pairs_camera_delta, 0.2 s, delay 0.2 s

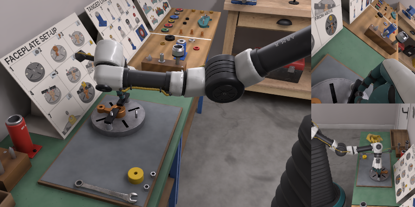R -110 -33 974, -1 81 59, 30 -56 77, 2, tips 15 35 124, 16 58 125, 7 45 62, -10 43 56, -22 42 51. Base. Camera 633, 0 -81 -58

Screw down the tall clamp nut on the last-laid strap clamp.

position x=+0 y=+0 z=-1 rotation rx=+0.0 ry=+10.5 rz=+6.8 grip=-2 thumb thumb_x=+3 thumb_y=+12 thumb_z=-4 index index_x=+2 index_y=-14 index_z=-6 middle middle_x=+0 middle_y=+0 middle_z=+0 ring ring_x=+0 ring_y=+1 ring_z=+0 little little_x=+1 little_y=-1 little_z=+1 | base forward=+0 left=+0 turn_left=+0.0
